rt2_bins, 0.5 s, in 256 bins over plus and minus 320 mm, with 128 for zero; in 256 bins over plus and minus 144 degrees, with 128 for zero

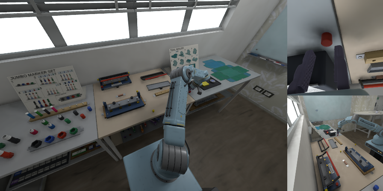R 463 -531 44, 26 -1 -97, 1 100 0, 33. Head -23 46. Camera 14 153 669, 64 -28 -72, -40 -92 0

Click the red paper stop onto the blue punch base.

0 128 127 120 128 126 128 137 128 128
